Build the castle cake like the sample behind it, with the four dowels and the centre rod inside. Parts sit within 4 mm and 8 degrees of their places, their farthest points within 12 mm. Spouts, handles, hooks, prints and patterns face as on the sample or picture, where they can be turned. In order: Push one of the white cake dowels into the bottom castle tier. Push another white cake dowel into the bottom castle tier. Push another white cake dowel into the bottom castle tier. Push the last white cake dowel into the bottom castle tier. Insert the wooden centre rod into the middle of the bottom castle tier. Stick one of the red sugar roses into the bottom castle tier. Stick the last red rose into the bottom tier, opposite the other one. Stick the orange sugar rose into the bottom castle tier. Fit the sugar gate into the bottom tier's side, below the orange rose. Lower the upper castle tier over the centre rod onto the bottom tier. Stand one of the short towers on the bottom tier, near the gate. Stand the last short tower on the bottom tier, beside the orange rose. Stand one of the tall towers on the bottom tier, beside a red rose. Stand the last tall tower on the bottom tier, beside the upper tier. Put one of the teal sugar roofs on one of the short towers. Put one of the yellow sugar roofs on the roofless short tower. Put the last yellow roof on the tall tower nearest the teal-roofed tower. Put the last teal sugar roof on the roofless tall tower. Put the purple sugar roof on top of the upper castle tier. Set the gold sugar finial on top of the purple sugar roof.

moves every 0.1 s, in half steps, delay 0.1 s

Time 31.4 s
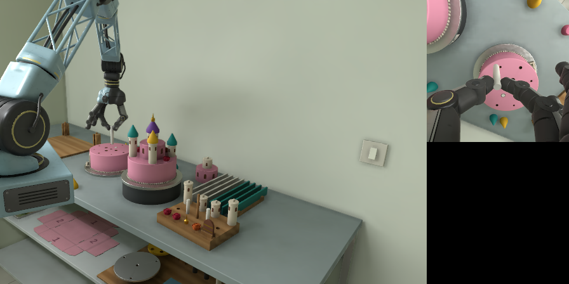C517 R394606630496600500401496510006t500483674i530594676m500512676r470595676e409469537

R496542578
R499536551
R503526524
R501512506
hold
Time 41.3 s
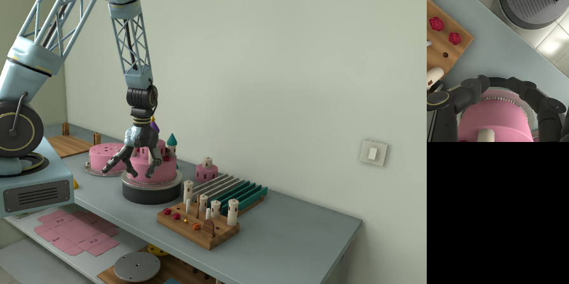C517 R449624541499600501400499502025t500475676i530622659m500523678r470625657e431452491

R602518470
R603518474500498498500
R602520479
R593524485
R580526489
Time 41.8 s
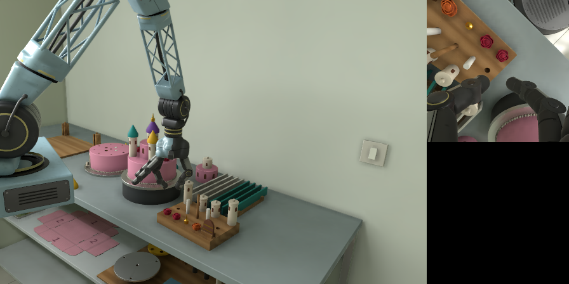C517 R477629533499600500400499501025t500475676i530622659m500523678r470625657e448460486

R552524493
R524522497
R506512499
hold
hold
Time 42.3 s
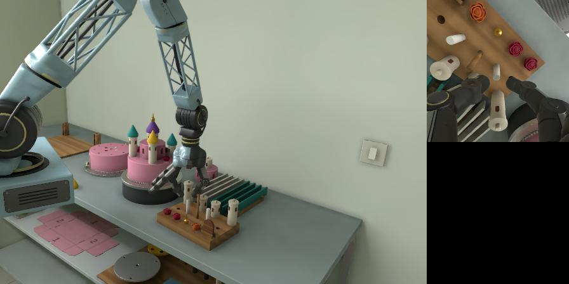C517 R487635532500600500400500501025t500475676i530622659m500523678r470625657e454464486

R500500500
hold
hold
R498500502
hold
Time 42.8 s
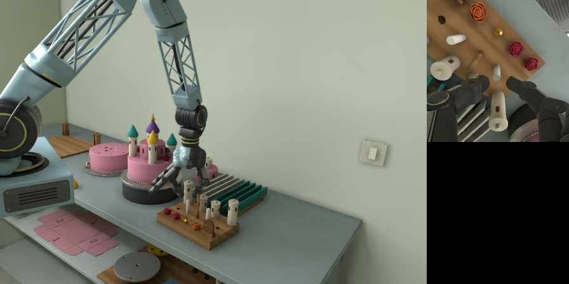C517 R487635532500600500400500502025t500475676i530622659m500523678r470625657e454464486

hold
hold
R500506498
R500514498
R500524500
R500530500t500502500i500502498m500498500
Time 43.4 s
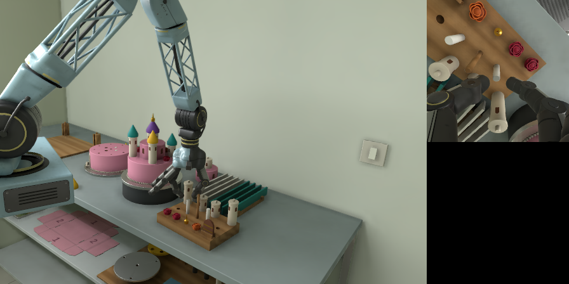C517 R487637532500600500400500502025t500475676i530622659m500523678r470625657e455466488

R502528500m500496499r500499500
R502518500t500506498i500499500m500490497r500497502
R500508498t500501500i500503497m500499500r500500499
Rt500504499i500503498m500495499r500499501
Rt500499501i500505496m500504502r500502499
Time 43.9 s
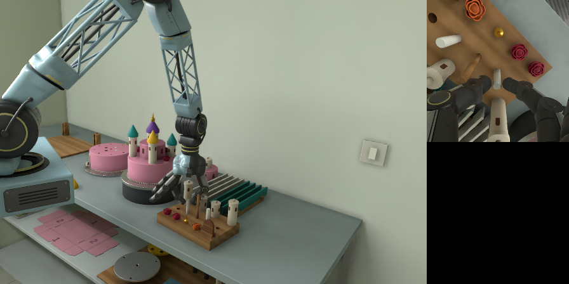C517 R487642532500600500400500502016t500478675i530619662m500517677r470623658e458468490

Rt500500501i500505496m500500501
Rt500503501m500498501
Rm500495500
Rt500505500m500495500
Rt500505500m500495500
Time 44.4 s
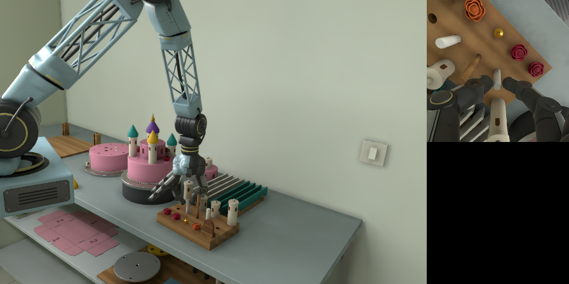C517 R487642532500600500400500502012t500480676i530623658m500516678r470625657e458468490

Rt500504498i500501499m500493497
Rt500512495i500498501m500481491r500496503
Rt500519491i500495504m500470484r500493506
Rt500521490i500492506m500469483r500492507
Rt500521490i500493505m500468483r500492506
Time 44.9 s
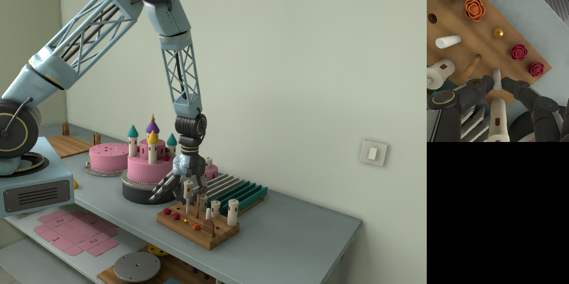C517 R487642532500600500400500502007t500483676i530618663m500513678r470621660e458468490

Ri500495503r500492506
Ri500499501r500492506
Rr500492505
hold
hold
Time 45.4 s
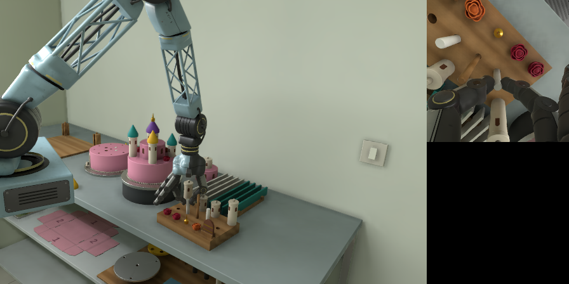C517 R487642532500600500400500502006t500484675i530607671m500513678r470610669e458468490

Ri500500499r500495503
Rr500494503
hold
hold
R500486498i500505497r500496502
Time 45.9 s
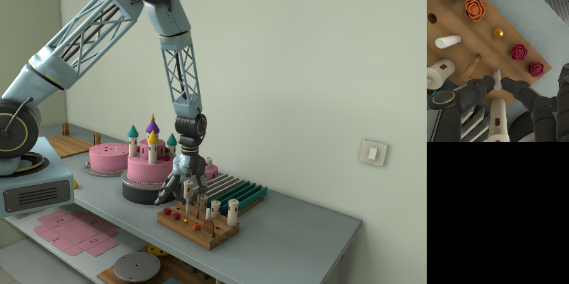C517 R487642532500600500400500502006t500484675i530603674m500513678r470600674e458468490

R500470498
R498452500
R496440501e464464475
R483434506e454460477
R464436512e447460482
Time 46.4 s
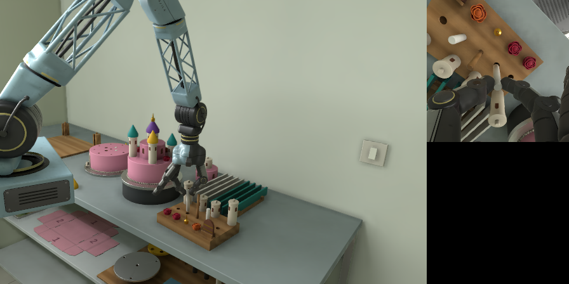C517 R485629533500600500400500501006t500484675i530608671m500513678r470597676e449460484

R439442521498498502500e439462492
R419448531e434462499
R410452537500498500500t500520491r500498500
R406456540500498500500
R407458542500496502500
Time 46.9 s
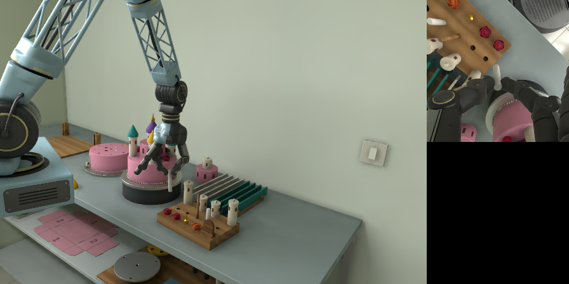C517 R467616540500600500400500500006t500484675i530608670m500513678r470595676e435452484

R410460548
R410462549500498502500
R411464553500496502500
R414466559
R415466561501496504500
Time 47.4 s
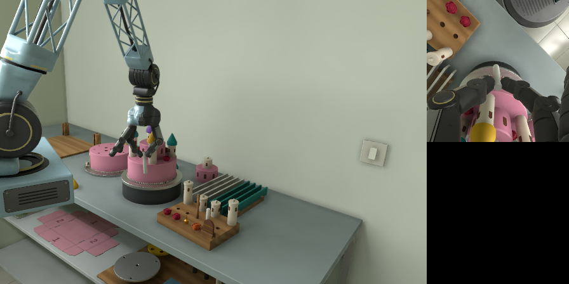C517 R440604555500600500400500497006t500484675i530608670m500513678r470594676e417445486

R417468564501496504500
R420470566500496502500
R423472571500496502500
R424474575500496502500
R427478579500496502500
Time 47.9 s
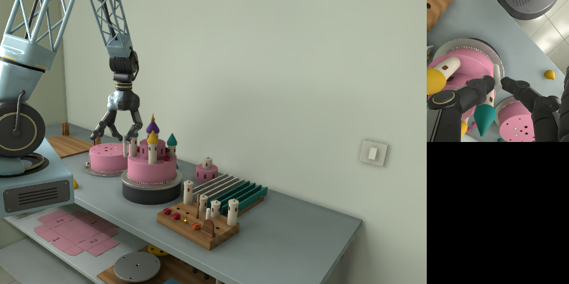C517 R418596573499600500400499493006t500484675i530608670m500513678r470594676e411445492

R429480582500496502500
R435486587500496502500
R437492589500496502500
R442498592502496502500
R444504593502496502500
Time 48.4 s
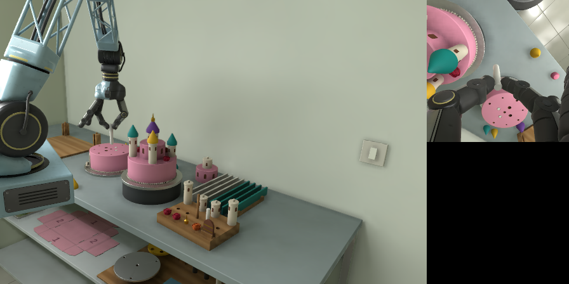C517 R401593594498600499401498490006t500484675i530608670m500513678r470595676e411449504

R449512597502496502500
R453518598502496502500
R457524599502496502500e495550583
R461528596
R465534597502498502500
